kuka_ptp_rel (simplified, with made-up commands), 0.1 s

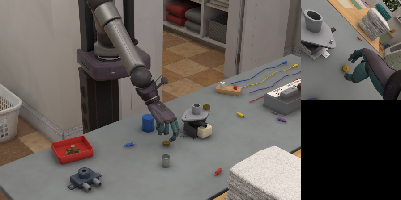R joints 30 48 29 93 -1 12 -35, 639 -23 46, 0 0 -100, 94 35 0, 43, tips 15 18 124, 24 76 125, 6 76 125, -10 40 66, -21 39 60. Torso joints 728. Base. Camera 2046 -820 1014, -79 41 -45, 46 89 0

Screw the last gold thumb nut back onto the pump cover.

PTP_REL {A1 1.84, A2 1.60, A3 2.36, A4 -0.95, A5 -1.16, A6 1.58, A7 -2.94}
GRIP(43.9)
